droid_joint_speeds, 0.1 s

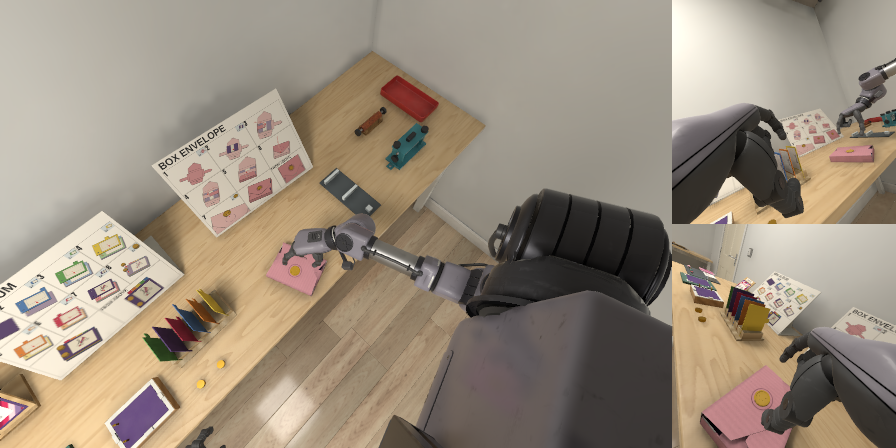R joints -16 9 99 53 -42 -42, 391 -203 907, 18 32 -93, 88 38 30, 48, tips 16 4 124, 24 90 126, 5 44 74, -11 40 65, -27 38 59. L joints -18 33 85 132 -61 -94, 329 238 977, 24 -74 -63, -58 41 -70, 37, tips 16 -11 115, 24 -82 116, 5 -44 74, -11 -40 66, -27 -38 59. Torso joints 760. Base. Camera 188 -50 1768, 18 -33 -93, -87 -49 0

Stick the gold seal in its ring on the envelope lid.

[-0.11, 0.66, -0.07, 1.83, -0.03, -1.05, 0.49, 0.000, 0.000, 0.000, 0.000, 0.000, 0.000, 0.000, 0.000, 0.000, 0.000, 0.000, 0.000, 0.000, 0.000, 0.000, 0.01, 0.00, 0.00, 0.00, 0.00, 0.00, 0.61, 0.000, 0.000, 0.000, 0.000, 0.000, 0.000, 0.000, 0.000, 0.000, 0.000, 0.000, 0.000, 0.000, 0.000, 0.000, 0.000, 0.000, 0.000, 0.00]
